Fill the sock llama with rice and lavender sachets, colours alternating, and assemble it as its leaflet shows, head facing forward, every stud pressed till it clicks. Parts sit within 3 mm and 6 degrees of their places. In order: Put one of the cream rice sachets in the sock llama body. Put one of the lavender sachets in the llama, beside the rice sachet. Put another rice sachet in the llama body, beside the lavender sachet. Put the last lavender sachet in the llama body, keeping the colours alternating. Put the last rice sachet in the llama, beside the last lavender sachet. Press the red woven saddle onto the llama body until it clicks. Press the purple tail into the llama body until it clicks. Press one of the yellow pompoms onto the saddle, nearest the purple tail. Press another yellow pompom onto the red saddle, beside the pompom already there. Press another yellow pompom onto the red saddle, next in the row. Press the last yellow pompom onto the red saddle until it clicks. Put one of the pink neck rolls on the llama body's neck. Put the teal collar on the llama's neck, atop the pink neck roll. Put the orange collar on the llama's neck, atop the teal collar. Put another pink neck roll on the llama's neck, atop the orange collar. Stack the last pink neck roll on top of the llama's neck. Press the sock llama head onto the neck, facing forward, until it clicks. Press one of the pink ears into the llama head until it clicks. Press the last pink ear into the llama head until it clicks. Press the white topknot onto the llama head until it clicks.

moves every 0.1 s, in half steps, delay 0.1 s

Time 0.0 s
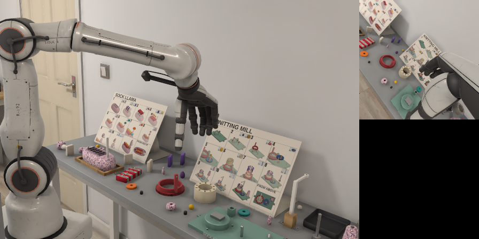C517 R513602527501600500538500592136t521485675i530648677m506649678r482650673l460647646e403528485

hold
Ri499500500m500498500
Ri497500500m500473498r500485502l500497502
Ri494500500m501437479r501441491l502469509
Ri493500499m502423446r502416458l509424494
Rm503444439r503429424l511414454
Rm502477456r501467434l506445433
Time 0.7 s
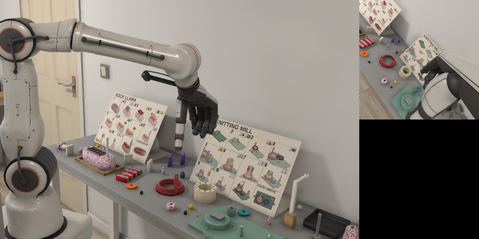C517 R513602527501600500538500592100t521484675i523644678m508567628r484563630l468570638e403528485

Rm501495483r501494465l502484452
Rm500498491l500502479
Ri499501500m500500494r501501497l501501493
R487504513t500506501i499496500l501501495
R471510531t500511501i500490500
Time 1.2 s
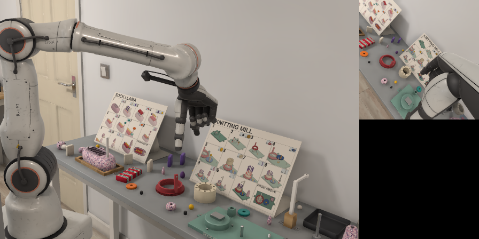C517 R512603528501600500538500592095t521486676i521642678m509562606r486557594l470555586e402528485

R451516551500502500500t500513501i500488500
R437522565501502502500t500513500i500489500
R429526574501502502500t500512500i500488500
R427526578501502502500t500513500i500488500
R428526577501502502500t500513500i500489500
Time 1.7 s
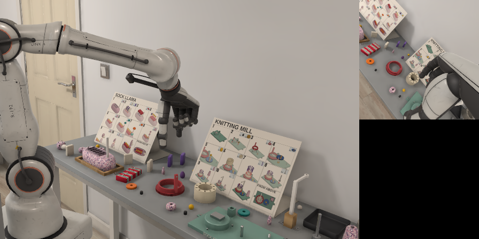C517 R496609545499600499540501592064t522507677i521622678m509562606r486557594l470555585e392529481

R429526574504502502500t500512500i500489500
R429526574504502502500t500511500i500495500
R429526574504502502500t500503500i500496500
R430526576504502502500t500503500i500498500
R431526574504502502500i500496500m500500499
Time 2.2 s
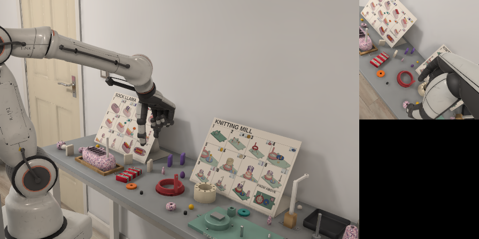C517 R476617566498600500542501591047t522519677i521612678m509562606r486557594l470555585e389530473

R429526574502502503500t500512499i501487499m500500496r500500497l500501497
R427528575502502503500t500502500i500497500m500499500r500499500l500500499
R431526574504502502500i500503500m500500501r500500501
R431526574504502502500l501500502
R428528577504502502500
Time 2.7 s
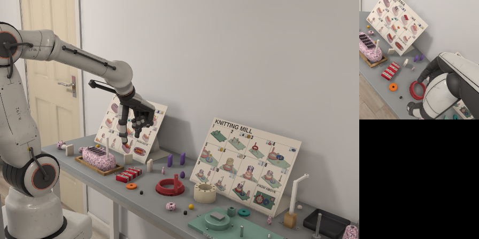C517 R457624587496600501544501590042t522523677i522610678m509562605r486557594l470555584e396529472

R429528579504502502500
R431528577504502502500
R431528577504504502500
R431528577
R431528577504502502500
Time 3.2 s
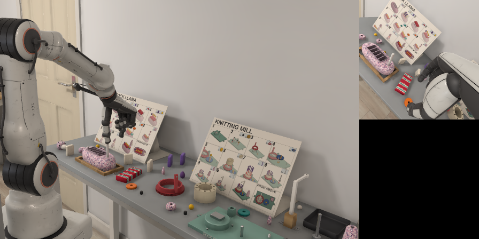C517 R438632608495600502546501589043t522522677i522610678m509562605r486557594l470556585e404528484

R433528576503504500500
R433528576
R434528578502504499500
R434530578502506499500
R432530579502506499500
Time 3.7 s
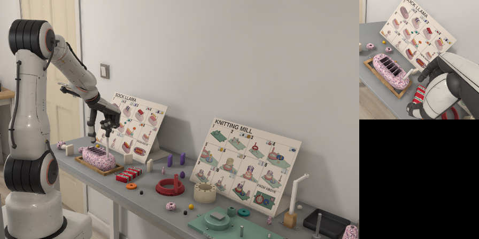C517 R419640630496600502550501587043t522522677i522610678m509562605r486557594l470556585e405530505

R434530578502504499500
R435528576502504499500
R435528576502504499500
R437528578502504499500
R437530578502504499500
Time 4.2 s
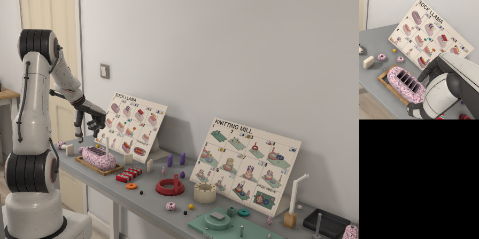C517 R401648651497600501554501584043t522522677i522610678m509562605r486557594l470556585e400539528

R437530578502506499500
R435528576502506499500
R437528575502504499500
R438528577502504499500
R440528575503504498500
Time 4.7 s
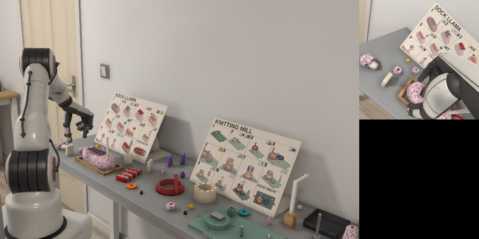C517 R383657673499600499558501582043t522522677i522610678m509562605r486557594l470556585e390557549

R440526573503504498500
R450528560502502499500
R472532535
R487530516503500500500
hold
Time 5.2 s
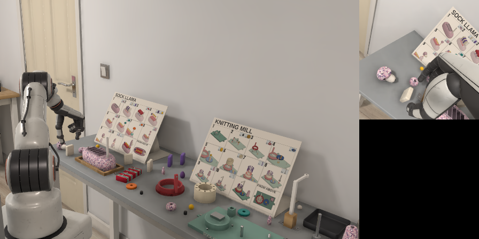C517 R371665687500600499559501580043t522522677i522610678m509562605r486557594l470556585e383576561

R503500500
hold
hold
hold
hold
R502494496
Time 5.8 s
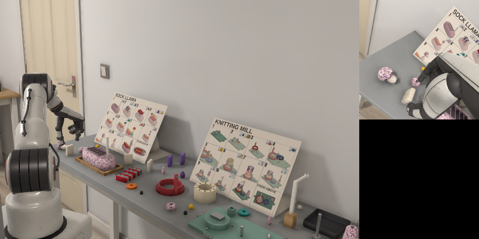C517 R371666687500600500559500580043t522522677i522610678m509562605r486557594l470556585e383576561

hold
hold
hold
R499512496t500507500i500495500
R498526497500498500500
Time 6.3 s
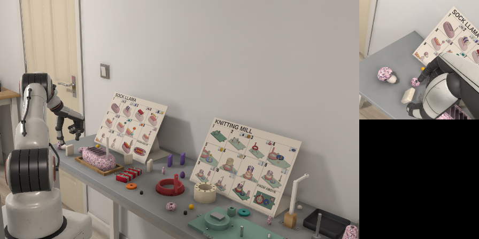C517 R371666687500600500559500580041t522523677i522610678m509562605r486557594l470556585e383576561

R498532497i500495500
R500526497t500503500i500497500
R500514497t501513498i501487498m500500497r500500497l500500497
Rt500501500i500498500m500499500r500500499l500500499
Rt500510498i500490498m500500498r500500498l500500498
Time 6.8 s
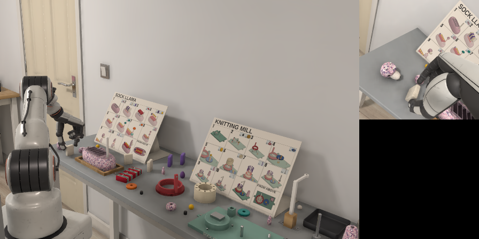C517 R371672687500600500559500581023t522536676i523598677m509562604r486557592l470556583e383578562

Rt499494501i499505501m500500502r500500502l500500502
Rt499499501i499500501
R503496498t500498501i500501501r500500501
Rt501508499i501492499m500500498r500500497l501500498
Rt500503500i499497500m500500501r500500499l501500500
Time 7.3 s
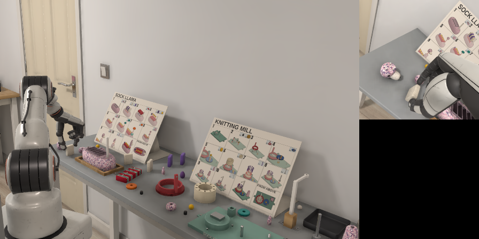C517 R371672687500600500559500581024t521535676i522599678m509561605r486557593l469556584e383578562

Rt500504500i499496500r500500501
Rm500500501r500500501l500500501
R502498499t501508498i501492498m500501497r500501497l500500497
Rt501513497i502487497m500499495r500500496l501500496
Rt501513497m500500495r500500496l501501496
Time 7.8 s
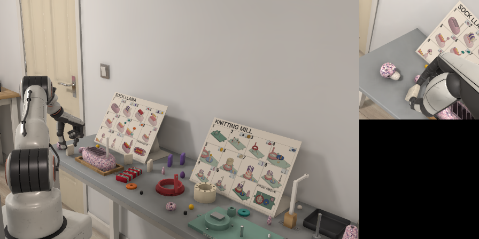C517 R371672687500600500559500581020t522538676i522596678m509562602r486557591l470556582e383578562

R500494497t501514497i502486497m500500495r500500496l501501496
R500474497500502500500m500500495r500500496
R505452496500504500500m500500496r500501496l501501497
R532438492498510497500t501515497m500500496r500501496l500501497
R562440485495514494500m500500496r500501496l500501497
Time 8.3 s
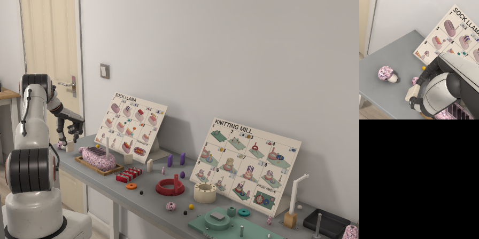C517 R374664686501600499562500579019t522538676i522595678m509561595r486558585l470558577e383575561

R576444481494518492500m500500496r499501496l500501497
R577446475493518491500m500501496r499501497l500501497
R576452461496512495500
R573456447501502502500m500502498r500502498l500501498
R569468438505498506500
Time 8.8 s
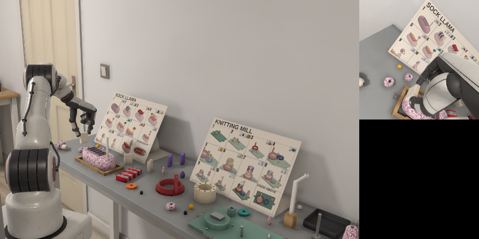C517 R394651678504600497570499571019t521538676i522596678m509563590r486559580l469559573e391562554

R560484437506498508500
R539508456
R518524481
R503524495
hold
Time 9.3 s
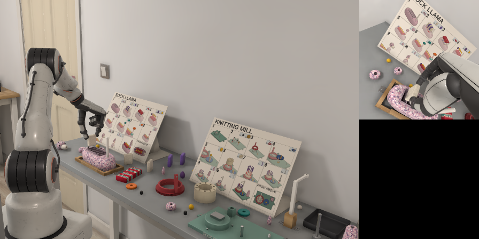C517 R403653669500600500569500572020t521538676i522596678m509564589r486560580l469560572e396553546

hold
hold
R498498501500502500500
R497502502
R497504500
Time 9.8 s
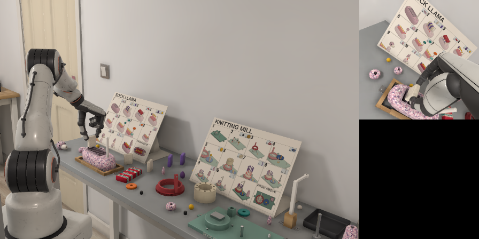C517 R402653670501600499570500571020t521538676i522596678m509564589r486560580l469560572e396553547

R500504497
R500504497
R500506497
R500516497
R500526497t502514497r499501500
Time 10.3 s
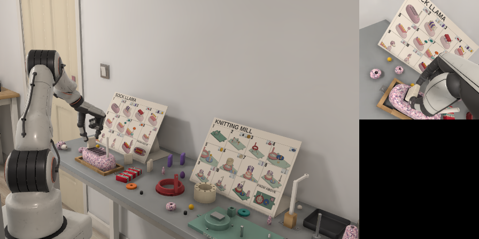C517 R402656670501600499570500571020t521538676i522596678m509564589r486560580l469560572e396554548

R500536497
R502536499
R503530498
R502518496
R500506497
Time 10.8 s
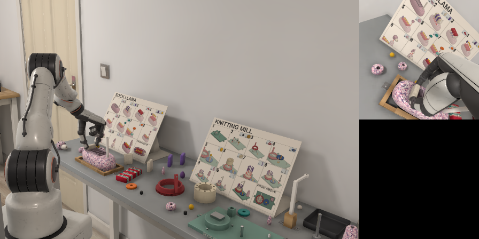C517 R402665670501600499570500571020t522538676i522596678m509564589r485561580l469560572e395557550

R500500497
hold
hold
Rt502511498i501490498
Rt500504499i500496499
Rt500499500i500501500
